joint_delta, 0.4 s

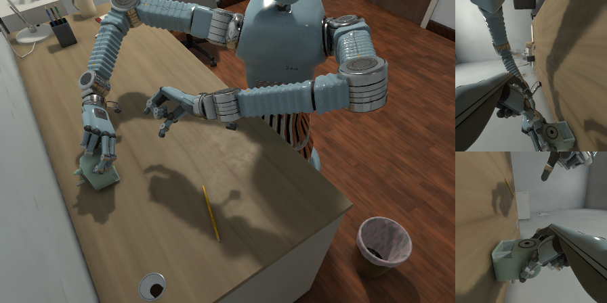R joints -45 93 41 101 21 21 20, 572 -453 829, 69 -32 -65, 59 77 24, 63, tips 17 45 129, 25 124 128, 7 125 129, -10 64 57, -22 62 51. L joints 120 33 -90 101 -12 9 52, 446 -307 888, 54 -61 -57, 71 70 -8, 47, tips 16 -40 127, 16 -138 127, 7 -69 82, -9 -63 72, -20 -61 63. Torso joints 175. Camera 1003 56 1487, -62 -18 -77, -21 98 -6

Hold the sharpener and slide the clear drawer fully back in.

R502500497499501500499522t500486499i500518500m500517499r500500502l500500502 L500500500500500500500499t500500500i500500500m500500500r500500499l501500500
